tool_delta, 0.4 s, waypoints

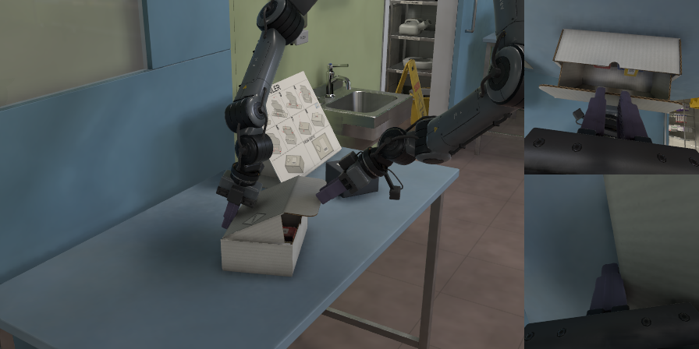R -98 665 1362, -34 94 7, 92 34 -19, 0. L 133 567 1298, -71 64 28, -37 0 -93, 20. Base. Camera 1574, -1 37 93, 100 2 0

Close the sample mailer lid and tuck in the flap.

R499507499500500499501 L508504547494475496501 B500500500
